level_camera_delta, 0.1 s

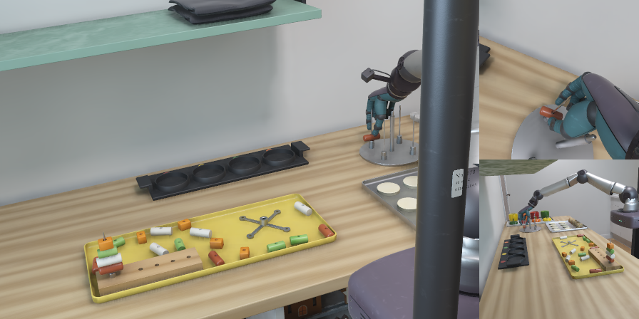R 301 614 1487, -21 98 1, -16 -4 99, 12, tips 15 27 124, 16 67 125, 6 43 74, -10 40 66, -21 39 60. Base. Camera 1498, -4 41 91, 100 9 0

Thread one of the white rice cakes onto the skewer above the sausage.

R497433497500499500501t500500500i500500500m500500499r500500500l500500500 B500500500
